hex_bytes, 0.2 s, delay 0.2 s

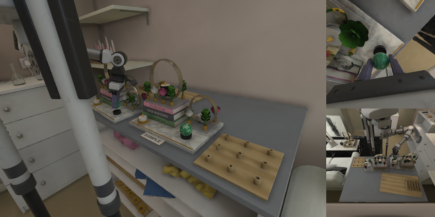R -262 282 761, -26 97 0, 0 0 -100, 45. Base. Camera 351, -3 39 92, 100 7 0

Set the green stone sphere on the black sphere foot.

800800800800800800A3C800800800
